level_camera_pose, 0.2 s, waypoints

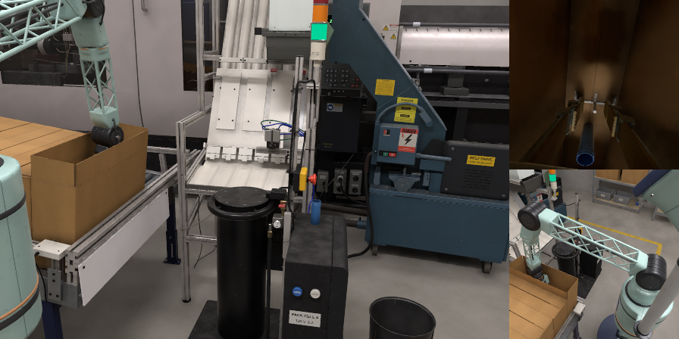R -574 687 1465, -14 98 -15, 98 11 -19, 52. Base. Camera 1268, 1 30 95, 100 -2 0
R357672616486598485598511481052 B500500500

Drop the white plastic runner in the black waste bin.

R357672616486598485598511481012
